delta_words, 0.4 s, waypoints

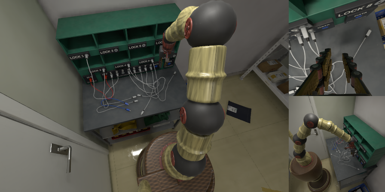R 142 705 684, -1 98 20, 100 1 -1, 25. Base. Camera 1696, 0 87 50, 100 0 0

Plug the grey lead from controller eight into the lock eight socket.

R right 112 down 61 away 56 tipnear 1 cw 27 B500500500
